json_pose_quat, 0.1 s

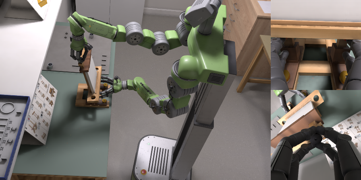R 642 10 413, -2 0 -100, 37 93 0, 0, tips 19 -4 145, 18 7 146, -18 5 145, -18 -6 146. L 551 -78 98, 96 18 -21, 19 -98 0, 124, tips 19 70 147, 18 -70 147, -18 -70 147, -18 70 147. Base. Camera 234 1166 1579, 4 -65 -76, -98 -18 10
{"right": {"position": [0.642, 0.010, 0.413], "rotation": [0.011, -0.188, -0.982, 0.000], "gripper": 0.000, "thumb": [0.019, -0.004, 0.145], "index": [0.018, 0.007, 0.146], "middle": [-0.018, 0.005, 0.145], "ring": [-0.018, -0.006, 0.146]}, "left": {"position": [0.551, -0.078, 0.098], "rotation": [0.059, -0.773, -0.074, -0.627], "gripper": 0.124, "thumb": [0.019, 0.070, 0.147], "index": [0.018, -0.070, 0.147], "middle": [-0.018, -0.070, 0.147], "ring": [-0.018, 0.070, 0.147]}, "base": [0.000, 0.000, 0.000]}

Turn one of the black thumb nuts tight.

{"right": {"position": [0.642, 0.011, 0.414], "rotation": [0.011, -0.232, -0.973, -0.001], "thumb": [0.018, 0.008, 0.138], "index": [0.018, -0.015, 0.134], "middle": [-0.018, -0.012, 0.135], "ring": [-0.018, 0.016, 0.134]}, "left": {"rotation": [0.058, -0.773, -0.074, -0.627], "middle": [-0.018, -0.071, 0.147], "ring": [-0.018, 0.071, 0.147]}}
